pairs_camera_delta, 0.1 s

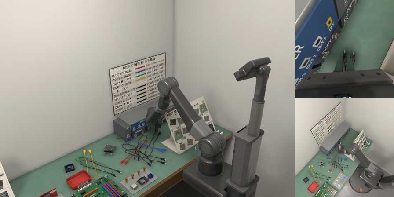R 65 250 2094, 15 64 76, 96 9 -27, 10. Base. Camera 1189, -4 -90 -44

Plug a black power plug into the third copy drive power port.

position x=+30 y=-35 z=-1 rotation rx=-3.5 ry=-4.3 rz=-1.2 grip=-10 | base forward=+0 left=+0 turn_left=+0.0
